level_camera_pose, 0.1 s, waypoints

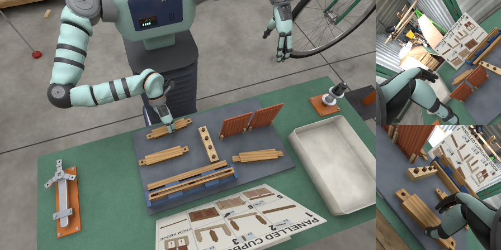R -90 782 404, 0 100 0, 40 0 -92, 44, tips 13 11 104, 18 68 105, 4 68 105. L 244 468 501, 0 100 0, -30 0 96, 81, tips 13 10 103, 18 -89 104, 3 -90 105. Base. Camera 832, -1 89 46, 100 2 0
R477695351500600500540500408044t500500500i500500500m500500500 L561617375500600500470500596081t500500500i500500500m500500500 B500500500

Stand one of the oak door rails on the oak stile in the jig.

R477698351500600499540499408045 L561617375500600500471500596081 B500501500
